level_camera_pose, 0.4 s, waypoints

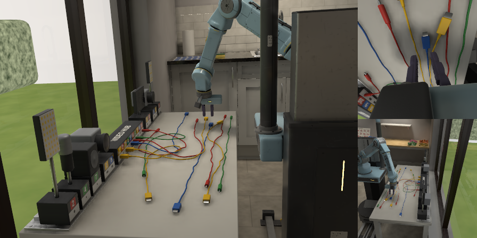R 98 406 1573, 3 98 21, 99 1 -17, 25. Base. Camera 469, -2 26 97, 100 6 0
R525601643503598521599501483025 B500500500

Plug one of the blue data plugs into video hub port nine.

R527605646504598521598501479025 B501500500
